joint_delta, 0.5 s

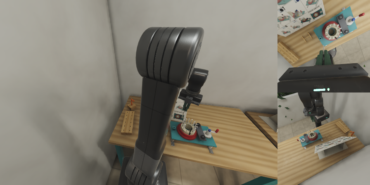R joints 28 15 92 1 73 3, 378 -242 1134, 1 1 -100, -52 -86 -1, 4. Torso joints 502. Base. Camera -82 8 1562, 82 8 -57, 10 -100 0

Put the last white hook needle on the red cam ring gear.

R582594553497356458497 B500500500
